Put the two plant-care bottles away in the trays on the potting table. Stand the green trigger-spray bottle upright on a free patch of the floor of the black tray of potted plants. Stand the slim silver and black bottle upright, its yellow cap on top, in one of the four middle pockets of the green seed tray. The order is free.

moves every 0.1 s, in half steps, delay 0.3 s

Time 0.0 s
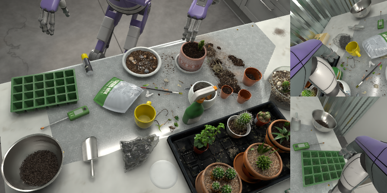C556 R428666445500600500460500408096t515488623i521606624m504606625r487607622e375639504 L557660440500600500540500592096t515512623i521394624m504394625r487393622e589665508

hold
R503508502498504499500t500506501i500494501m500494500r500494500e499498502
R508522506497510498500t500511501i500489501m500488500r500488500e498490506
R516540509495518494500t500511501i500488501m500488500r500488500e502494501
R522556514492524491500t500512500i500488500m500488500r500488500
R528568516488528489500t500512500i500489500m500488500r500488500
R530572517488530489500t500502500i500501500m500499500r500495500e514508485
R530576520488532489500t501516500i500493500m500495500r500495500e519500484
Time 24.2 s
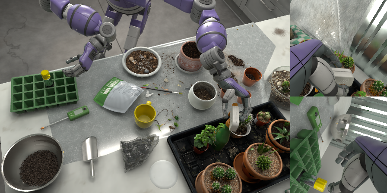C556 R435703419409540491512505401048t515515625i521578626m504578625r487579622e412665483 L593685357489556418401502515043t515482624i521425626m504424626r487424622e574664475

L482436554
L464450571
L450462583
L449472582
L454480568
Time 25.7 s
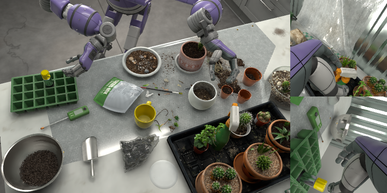C556 R435703419409540491512505401048t515515625i521578626m504578625r487579622e412665483 L580666384489556418401502515043t515482624i521425626m504424626r487424622e585665493

hold
hold
hold
hold
hold
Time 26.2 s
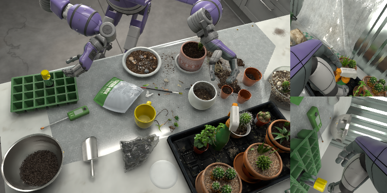C556 R435703419409540491512505401048t515515625i521578626m504578625r487579622e412665483 L580666384489556418401502515043t515482624i521425626m504424626r487424622e585665493

done
